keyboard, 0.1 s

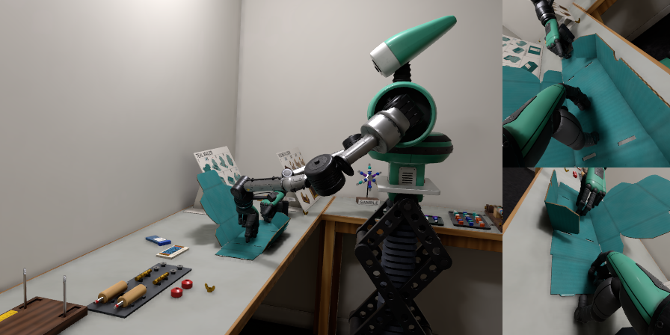R 113 493 1916, 1 99 -14, -69 -10 -72, 25, tips 16 19 106, 16 74 108, 7 44 74, -10 40 66, -21 39 60. L 19 474 1646, -2 100 0, -26 0 -97, 50, tips 14 -14 125, 24 -80 125, 7 -79 125, -10 -40 66, -22 -39 59. Base. Camera 1292, 1 14 99, 100 -5 0

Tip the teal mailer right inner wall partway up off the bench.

R> a1 s1 L> x15
